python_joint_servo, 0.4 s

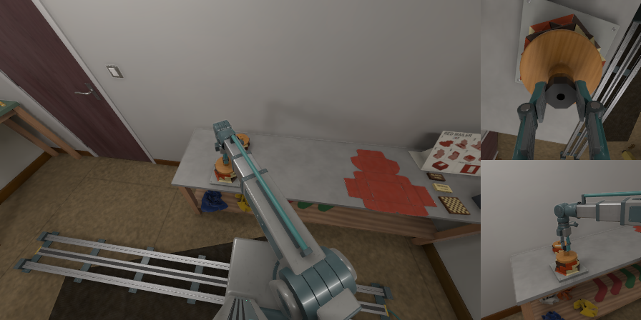R joints -33 88 84 84 0 -88 -75, 577 341 162, 0 0 -100, -95 -32 0, 35. Torso joints 552. Base. Camera 28 180 899, 60 8 -80, 14 -99 0
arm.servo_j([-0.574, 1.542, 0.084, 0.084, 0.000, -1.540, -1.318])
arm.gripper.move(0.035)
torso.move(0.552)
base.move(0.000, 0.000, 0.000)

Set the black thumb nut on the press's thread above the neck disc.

arm.servo_j([-0.574, 1.536, 0.084, 0.084, -0.003, -1.535, -0.195])
arm.gripper.move(0.000)
